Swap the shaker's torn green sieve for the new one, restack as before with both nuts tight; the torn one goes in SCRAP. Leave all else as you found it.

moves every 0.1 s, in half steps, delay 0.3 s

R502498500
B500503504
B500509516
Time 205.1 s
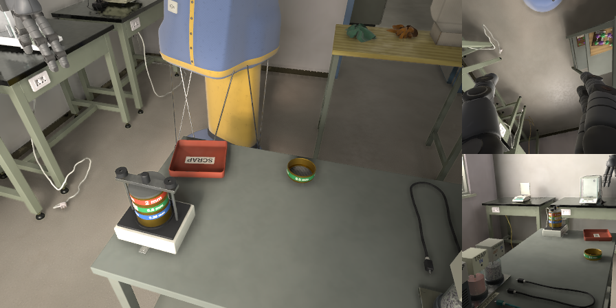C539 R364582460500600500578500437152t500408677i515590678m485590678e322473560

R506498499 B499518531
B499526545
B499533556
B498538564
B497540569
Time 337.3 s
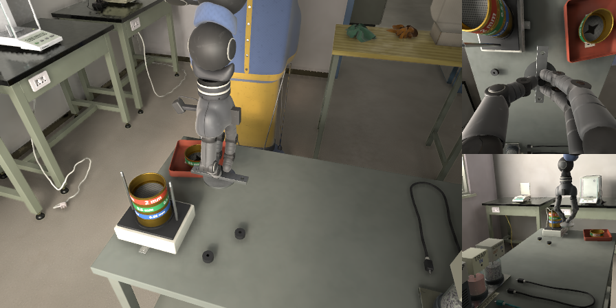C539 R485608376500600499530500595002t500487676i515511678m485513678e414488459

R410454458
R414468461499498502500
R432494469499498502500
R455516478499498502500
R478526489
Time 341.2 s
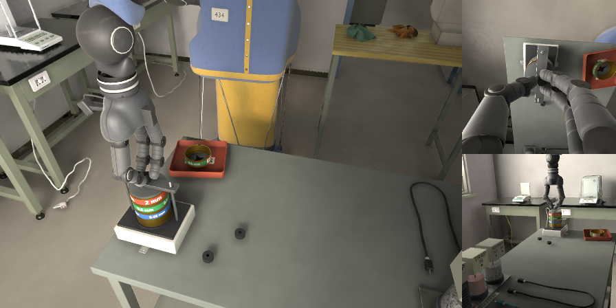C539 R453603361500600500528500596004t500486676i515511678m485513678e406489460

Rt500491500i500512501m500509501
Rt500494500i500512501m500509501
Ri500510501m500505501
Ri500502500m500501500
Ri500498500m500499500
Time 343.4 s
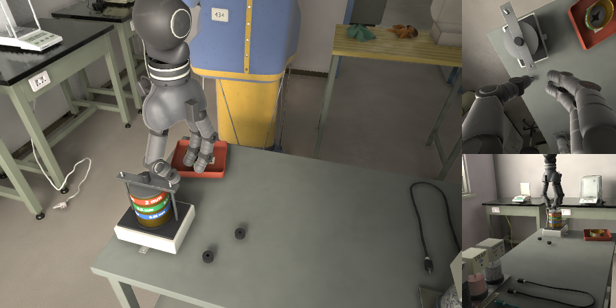C539 R480599358500600500574500568028t500474676i515525678m485524678e426494452

R547592496498560499500
R528584498500560500500e511564476
R512568502500554500500e509544484
R505544504498538499500e497534489
R503526503498524499500
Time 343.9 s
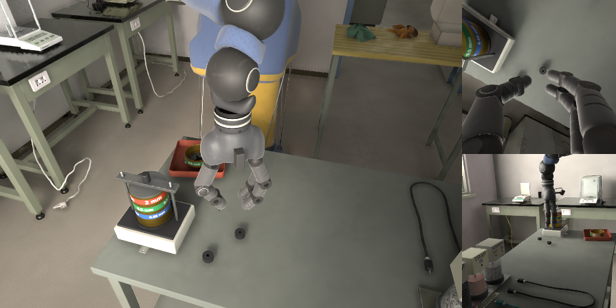C539 R498621356500600500599500515028t500474676i515525678m485524678e435512444

R500510500
hold
R502498501500500500500
hold
R501500502
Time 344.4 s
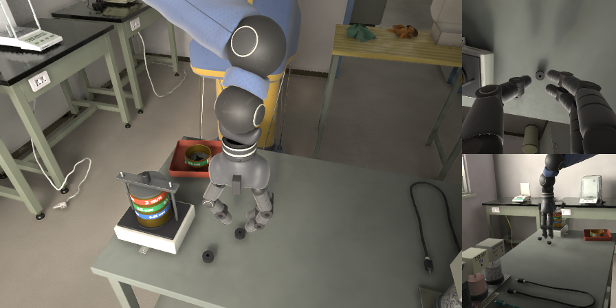C539 R499631356500600500599500489028t500474676i515525678m485524678e434517442

R500510500
R501520498
R501530498
R502534501t500505500i500495500m500495500
R501528502
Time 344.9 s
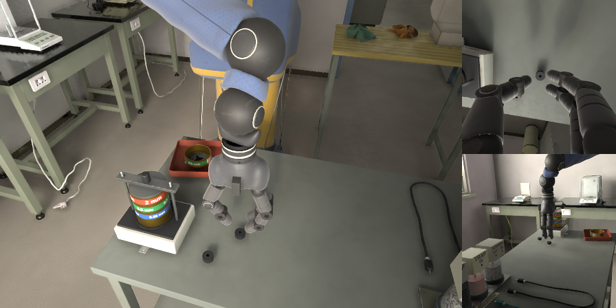C539 R499632356500600500599500489028t500474676i515525678m485524678e435519441

R501518502i500495500m500495500
R502506501t500505500i500495500m500495500
Ri500495500m500495500
Rt500504500i500495500m500495500
Rt500501500i500499500m500499500
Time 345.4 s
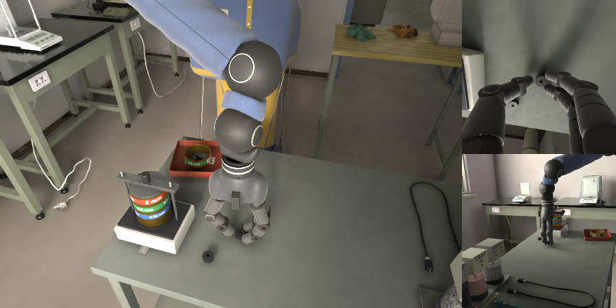C539 R499640355500600500599500489018t500479676i515520678m485520678e434523440

R501498502t500506497i500496498m500496498
Rt500512495i500492496m500492496
Rt500514494i500490496m500490496
Rm500490496
R501492502m500490496
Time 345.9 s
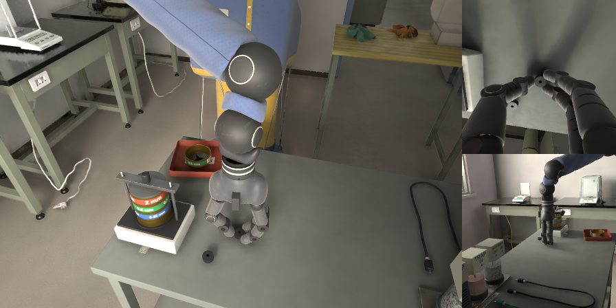C539 R499640355500600500599500489013t500482676i515517678m485517678e434523440

R501480502
R502468501500490500500
R500458500500468500500e514468509
R499454502500444500500e515456513
R497450503500420500500e520448517
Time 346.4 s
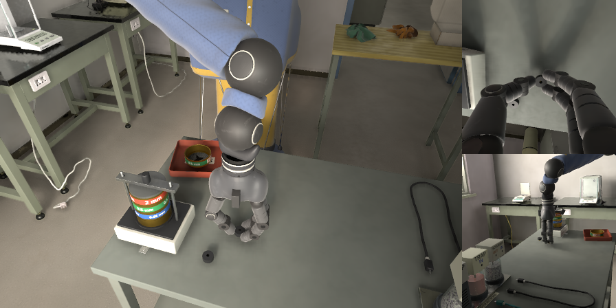C539 R499636355500600500600500492011t500483676i515516678m485517678e434521441

R497452503500406500500e523446520
R495452503500402500500e523444522
R491452501500400500500e522444524
R489452503500400500500e521444525
R486454504500400500500e523446528
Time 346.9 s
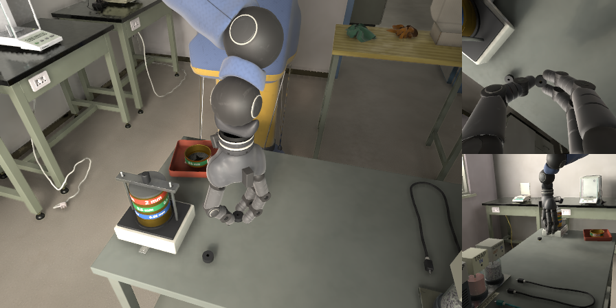C539 R498624356500600500578500562011t500483676i515516678m485517678e438505446

R482454503500400500500e523448528
R480456504500400500500e520450529
R476458503498400499500e518452529
R474460504498400499500e516454528
R469464505500400500500
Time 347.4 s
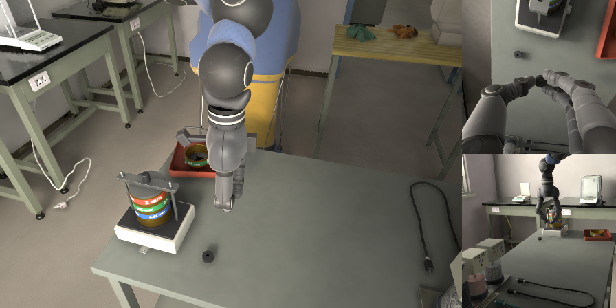C539 R493612356500600500493500600011t500483676i515516678m485517678e444488455

R467468506500402500500
R467474506500408500500e495480515
R467476505500412500500e479492506
R465478504500412500500e476498503
R465480504500412500500e476498503
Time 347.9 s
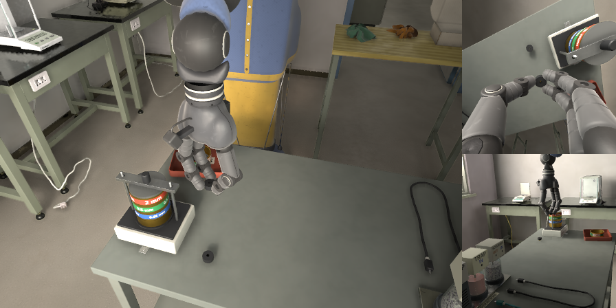C539 R484603357500600500415500553011t500483676i515516678m485517678e446475463

R465480504500414500500e477498501
R465480504500414500500e477498501
R463482505500418500500e477500501
R462486507500430500500e475502501
R467492505500448500500e478504497
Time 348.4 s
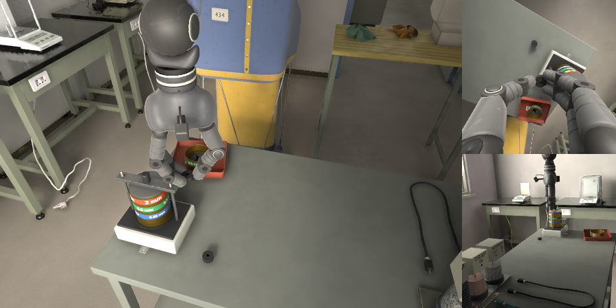C539 R474598358500600500404500473011t500483676i515516678m485517678e439472466

R480504504499472502500e488510492
R493512502e497514489
hold
R502500501500500500500
hold
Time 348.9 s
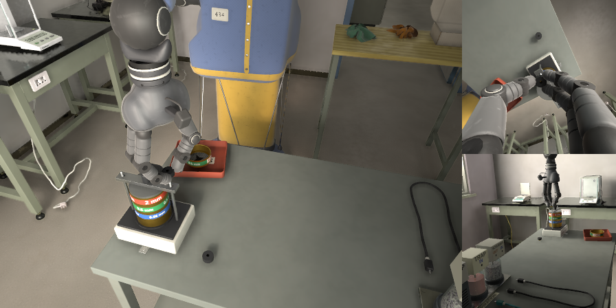C539 R466598358500600500422500437011t500483676i515516678m485517678e433472466

hold
R503498503
R504502501
R504506501e494520486
R504508501e488524484
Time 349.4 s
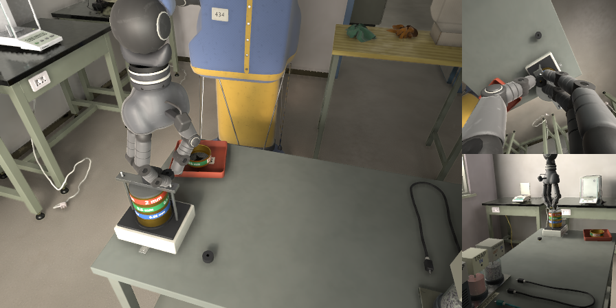C539 R466599359500600500422500437011t500483676i515516678m485517678e433472466

R501508502e490520486
R501506502
R503506503
R504508501
R502508501
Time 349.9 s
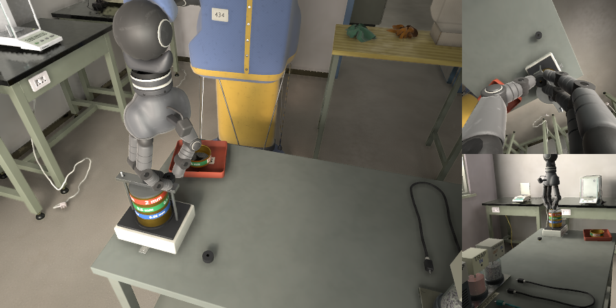C539 R467601358500600500422500437011t500483676i515516677m485517678e431475465

hold
R501498502
hold
hold
R501498502500514500500e488520486
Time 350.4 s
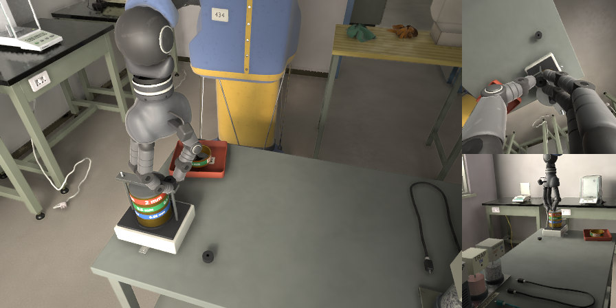C539 R467603358500600500422500437011t500483676i515516678m485516678e431476464

R502498501500534500500
R502500501502564501500i500490496m500489496
R502498501502592501500
R502498499500604500500
R502498501500606500500
R500498500500606500500
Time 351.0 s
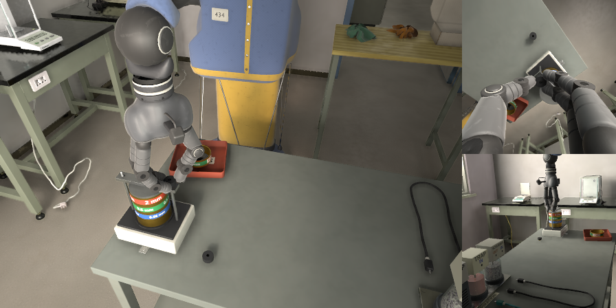C539 R467603358500600500405500469011t500482676i515516677m485516677e425481461

R500498500502606501500
R500498500502606501500
R500498500500606500500t500514494i500492497
R500498500499604502500
R500500500502602501500
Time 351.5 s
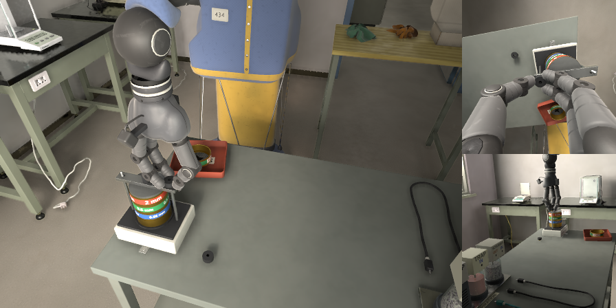C539 R466603357500600500424500565011t500482676i515515677m485516677e416491456

R500498500502600501500e493536483
R499498502502600501500
R499498502499600502500
R499498502499600502500
R499498504500600500500e493532488
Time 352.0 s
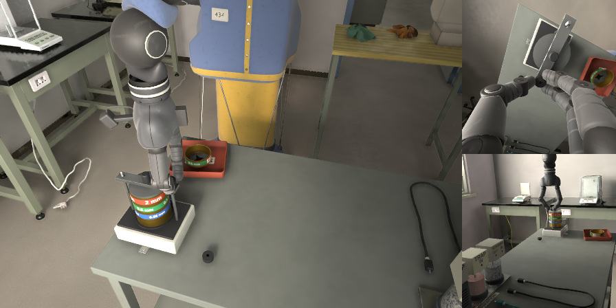C539 R466603357500600500512500599011t500482676i515515677m485516678e411501452

R501498504502598501500
R501498504502596501500
R501498502500594500500e496520493
R501498504500592500500e501506496
R503498505500592500500e503504497
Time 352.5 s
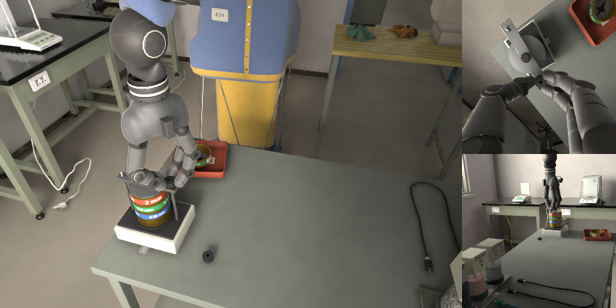C539 R465603358500600500588500548011t500482676i515515677m485516678e407509450

R503498503500592500500e506506495
R503498503502592501500e505506497
R503498503502592501500e506506495
R503498503499592502500e506506495
R503498503499592502500e505506497
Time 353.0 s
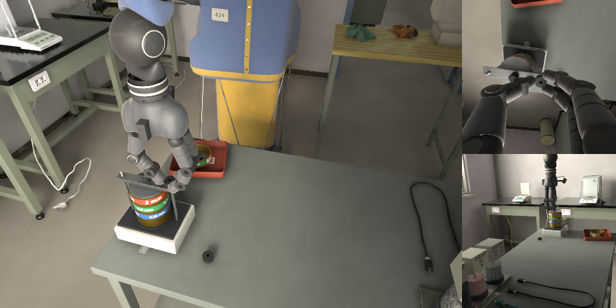C539 R465603358500600500592500462011t500483675i515516677m485516678e406509450

R503498503500590500500e506504495
R504498501500592500500e506504495
R504500501500592500500e506506495
R504498501500592500500e507506496
R504498501500590500500t500511496i500492498e508506494
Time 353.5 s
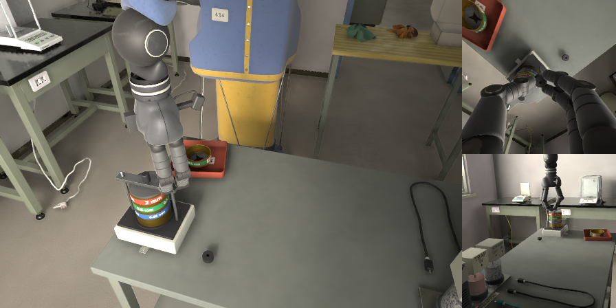C539 R466603359500600500530500405011t500483676i515516677m485516678e406509450

R502500501500562500500t500505498i500496499m500495498e507502496
R502498501t500499500i500501500m500501500e509494499
R501498502500500500500t500499500i500502500m500502500e510490501
R501498502500494500500t500498500i500503500m500503500e510488503
R501496502500490500500t500497500i500504500m500504500e508496500
